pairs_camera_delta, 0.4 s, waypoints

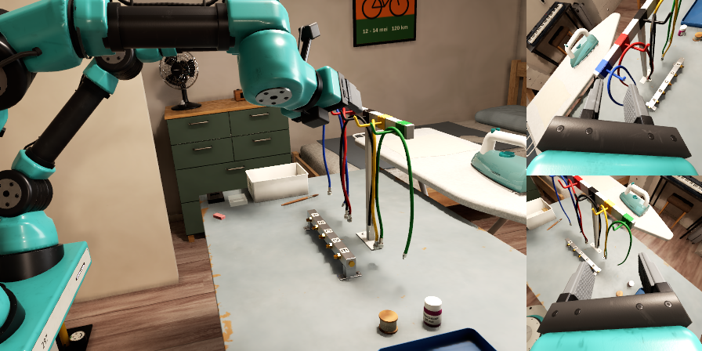R 124 -117 721, 60 14 78, 79 -21 -57, 70. L 120 -251 1183, 82 52 -26, -58 72 -39, 35. Camera 1370, -9 -94 -33

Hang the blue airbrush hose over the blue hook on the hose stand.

R: position x=+0 y=+0 z=+0 | L: position x=-83 y=-18 z=+2 rotation rx=-0.4 ry=+0.1 rz=+3.4 grip=+36
